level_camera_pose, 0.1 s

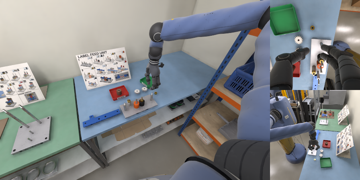R 115 527 599, -1 100 -1, 44 -1 -90, 35, tips 0 -29 176, 15 28 178, -15 29 178. Base. Camera 674, 0 70 72, 100 0 0
R529632400499600499544499410035t500500500i500500500m500500500 B500500500

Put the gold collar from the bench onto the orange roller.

R538638408500600500544500410032t500503500i500498500m500498500
